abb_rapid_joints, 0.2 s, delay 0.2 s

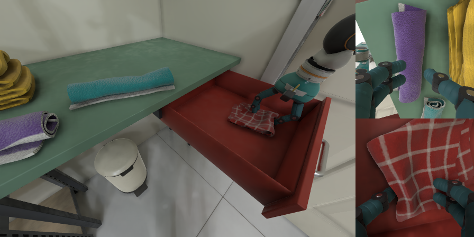R joints 85 84 -122 107 79 -29 21, 377 -406 760, 15 7 -99, 90 40 17, 53, tips 0 -36 146, 12 34 147, -12 34 147. L joints 119 89 -112 127 99 -68 -115, 374 297 998, 10 2 -100, 98 15 10, 25, tips 0 22 145, 12 -20 146, -12 -20 147. Torso joints 482. Base. Head -18 45. Camera 186 -25 1040, 67 -22 -71, -31 -95 0
T_ROB_R: MoveAbsJ [84.5,83.8,-121.7,107.3,79.2,-28.8,20.9], vmax, fine, tool0;
T_ROB_R: g_MoveTo 52.5;
T_ROB_R: Set_thumb [0.0,-35.6,145.9];
T_ROB_R: Set_index [11.5,34.0,146.7];
T_ROB_R: Set_middle [-11.5,34.0,147.1];
T_ROB_L: MoveAbsJ [119.0,89.4,-112.1,127.1,98.5,-68.3,-115.5], vmax, fine, tool0;
T_ROB_L: g_MoveTo 24.6;
T_ROB_L: Set_thumb [0.0,21.6,145.4];
T_ROB_L: Set_index [11.5,-19.9,146.2];
T_ROB_L: Set_middle [-11.5,-20.3,146.5];
Set_torso [482.2];
Set_base [0.0,0.0,0.0];
Set_head [-18.1,45.0];

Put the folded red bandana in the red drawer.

T_ROB_R: MoveAbsJ [85.1,83.7,-121.9,107.3,80.7,-30.6,19.8], vmax, fine, tool0;
T_ROB_R: g_MoveTo 68.4;
T_ROB_R: Set_thumb [0.0,-43.6,145.9];
T_ROB_R: Set_index [11.5,42.0,146.8];
T_ROB_R: Set_middle [-11.5,42.0,147.0];
T_ROB_L: g_MoveTo 24.3;
T_ROB_L: Set_thumb [0.0,21.1,145.3];
T_ROB_L: Set_index [11.5,-20.0,146.1];
T_ROB_L: Set_middle [-11.5,-20.9,146.5];
Set_base [0.1,0.0,0.0];
